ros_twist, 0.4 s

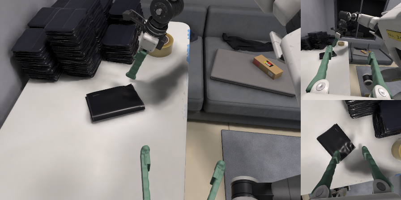R 596 -398 118, 39 -3 -92, -11 -99 -1, 77. L 437 63 291, -7 -99 -7, -100 8 -5, 124. Camera 470 351 762, 7 -68 -73, -99 -11 1

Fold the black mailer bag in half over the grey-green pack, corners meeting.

right_twist: {linear: {x: -0.024, y: 0.008, z: 0.065}, angular: {x: -0.05, y: -0.27, z: 0.17}}
right_gripper: {position: 0.100}
left_twist: {linear: {x: 0.000, y: 0.000, z: 0.000}, angular: {x: 0.00, y: 0.00, z: 0.00}}
left_gripper: {position: 0.124}
